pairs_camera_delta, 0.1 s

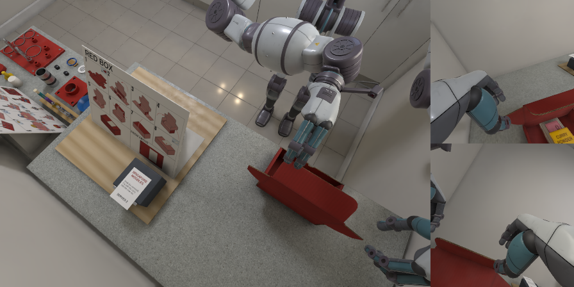R 196 29 502, -31 86 41, -49 23 -84, 40, tips 22 28 153, 30 88 154, 6 88 154. L 364 211 469, -21 18 96, 52 -81 26, 40, tips 21 -28 153, 30 -88 155, 6 -88 154. Base. Camera 1620, -2 -37 -93

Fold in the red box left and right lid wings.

R: position x=-21 y=-1 z=-1 rotation rx=+6.6 ry=+6.7 rz=-3.9 thumb thumb_x=+0 thumb_y=+0 thumb_z=+0 middle middle_x=+0 middle_y=+0 middle_z=+0 | L: position x=+0 y=+0 z=+0 thumb thumb_x=+0 thumb_y=+1 thumb_z=-1 index index_x=+0 index_y=+0 index_z=+0 middle middle_x=+0 middle_y=+1 middle_z=+0 | base forward=+0 left=+0 turn_left=+0.0
